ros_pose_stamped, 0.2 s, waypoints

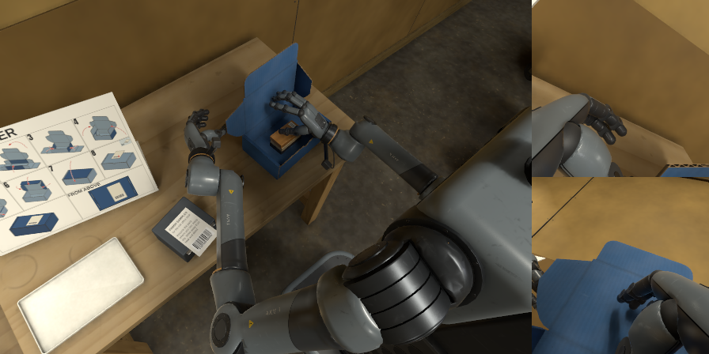R 560 -41 910, 80 47 -38, 41 4 91, 90, tips 18 -4 124, 28 101 125, 6 104 124, -18 104 121. L 645 128 933, 31 -87 -38, -94 -33 -1, 52, tips 17 -12 124, 27 -81 125, 6 -81 124, -16 -82 121. Base. Camera 130 406 1694, 34 -33 -88, -62 -78 5
right_pose: {position: {x: 0.5603, y: -0.0410, z: 0.9101}, orientation: {x: 0.474, y: 0.682, z: 0.507, w: 0.231}}
right_gripper: {position: 0.0897}
right_thumb: {thumb_x: 0.0177, thumb_y: -0.0041, thumb_z: 0.1242}
right_index: {index_x: 0.0285, index_y: 0.1005, index_z: 0.1253}
right_middle: {middle_x: 0.0056, middle_y: 0.1038, middle_z: 0.1244}
right_ring: {ring_x: -0.0177, ring_y: 0.1039, ring_z: 0.1211}
left_pose: {position: {x: 0.6449, y: 0.1285, z: 0.9332}, orientation: {x: 0.675, y: -0.481, z: 0.457, w: 0.321}}
left_gripper: {position: 0.0523}
left_thumb: {thumb_x: 0.0168, thumb_y: -0.0125, thumb_z: 0.1237}
left_index: {index_x: 0.0267, index_y: -0.0812, index_z: 0.1248}
left_middle: {middle_x: 0.0056, middle_y: -0.0812, middle_z: 0.1243}
left_ring: {ring_x: -0.0157, ring_y: -0.0816, ring_z: 0.1210}
base: {forward: 0.0000, left: 0.0000, turn_left: 0.000}

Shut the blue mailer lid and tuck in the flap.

right_pose: {position: {x: 0.5628, y: -0.0416, z: 0.9011}, orientation: {x: 0.474, y: 0.683, z: 0.506, w: 0.230}}
right_gripper: {position: 0.0960}
right_thumb: {thumb_x: 0.0169, thumb_y: -0.0105, thumb_z: 0.1225}
right_index: {index_x: 0.0283, index_y: 0.1038, index_z: 0.1241}
right_middle: {middle_x: 0.0056, middle_y: 0.1040, middle_z: 0.1244}
right_ring: {ring_x: -0.0180, ring_y: 0.1034, ring_z: 0.1211}
left_pose: {position: {x: 0.6448, y: 0.1281, z: 0.9330}, orientation: {x: 0.675, y: -0.482, z: 0.457, w: 0.321}}
left_gripper: {position: 0.0521}
left_thumb: {thumb_x: 0.0168, thumb_y: -0.0123, thumb_z: 0.1237}
left_index: {index_x: 0.0266, index_y: -0.0814, index_z: 0.1248}
left_middle: {middle_x: 0.0056, middle_y: -0.0806, middle_z: 0.1243}
left_ring: {ring_x: -0.0156, ring_y: -0.0823, ring_z: 0.1210}
